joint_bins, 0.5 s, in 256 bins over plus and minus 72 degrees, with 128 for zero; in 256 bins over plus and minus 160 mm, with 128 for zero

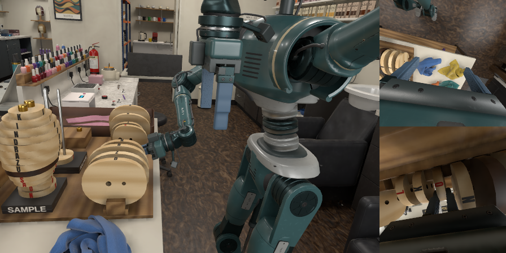R joints 51 33 -109 107 -28 -83 112, 464 -114 892, 94 -1 -34, 1 100 0, 17. L joints 10 114 8 130 -61 88 -141, 292 335 1191, 0 0 -100, 0 100 0, 110. Torso joints 496. Base. Camera 399 786 1324, -14 -93 -34, -99 13 6

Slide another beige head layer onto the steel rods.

139 134 132 148 139 120 117 0 128 128 128 128 128 128 128 255 128 128 128 128
